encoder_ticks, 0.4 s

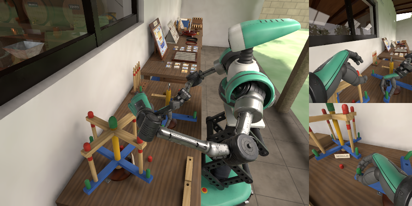R joints 59 11 -78 104 18 -59 97, 419 227 110, -5 65 -76, 99 14 6, 16, tips 14 33 124, 23 64 125, 7 63 125, -10 43 56, -22 42 51. L joints 36 71 -1 77 142 -84 -33, 467 385 355, -1 -76 -65, -68 48 -56, 46, tips 15 -17 124, 24 -77 126, 6 -78 125, -10 -40 66, -22 -39 59. Torso joints 249. Base. Camera 317 978 774, 17 -81 -56, -98 -22 2
2717,2170,1164,3235,2249,1377,3151,16,14,33,124,23,64,125,7,63,125,-10,43,56,-22,42,51,2454,2860,2033,2929,3661,1095,1668,46,15,-17,124,24,-77,126,6,-78,125,-10,-40,66,-22,-39,59,249,0,0,2048

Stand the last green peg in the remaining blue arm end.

2764,2210,1196,3296,2331,1339,3125,34,15,23,124,23,72,125,7,71,125,-10,42,61,-22,40,55,2453,2859,2032,2929,3661,1095,1667,46,15,-17,124,24,-77,126,6,-78,125,-10,-40,66,-21,-38,59,249,0,0,2048
